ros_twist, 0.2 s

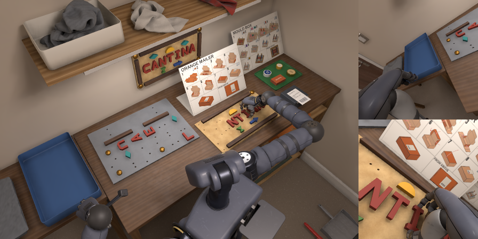R 314 -668 30, 0 0 -100, 98 -20 0, 34, tips 15 13 124, 14 78 125, 7 44 63, -10 42 56, -22 42 51. L 360 300 253, 0 0 -100, -100 0 0, 96, tips 15 12 123, 21 -106 124, 4 -106 125, -13 -107 122, -28 -104 102. Base. Camera -139 368 1246, 45 -46 -76, -74 -67 -3

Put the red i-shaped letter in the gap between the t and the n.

right_twist: {linear: {x: 0.000, y: 0.000, z: 0.000}, angular: {x: 0.00, y: 0.00, z: 0.00}}
right_gripper: {position: 0.018}
right_thumb: {thumb_x: -0.002, thumb_y: -0.022, thumb_z: 0.003}
right_index: {index_x: 0.000, index_y: 0.018, index_z: 0.004}
right_middle: {middle_x: 0.000, middle_y: 0.000, middle_z: 0.000}
right_ring: {ring_x: 0.000, ring_y: 0.000, ring_z: 0.000}
right_little: {little_x: 0.000, little_y: 0.000, little_z: 0.000}
left_twist: {linear: {x: 0.000, y: 0.000, z: 0.000}, angular: {x: 0.00, y: 0.00, z: 0.00}}
left_gripper: {position: 0.096}
left_thumb: {thumb_x: 0.000, thumb_y: 0.000, thumb_z: 0.000}
left_index: {index_x: 0.000, index_y: 0.000, index_z: 0.000}
left_middle: {middle_x: 0.000, middle_y: 0.000, middle_z: 0.000}
left_ring: {ring_x: 0.000, ring_y: 0.000, ring_z: 0.000}
left_little: {little_x: 0.000, little_y: 0.000, little_z: 0.000}
cmd_vel: {linear: {x: 0.000, y: 0.000}, angular: {z: 0.00}}
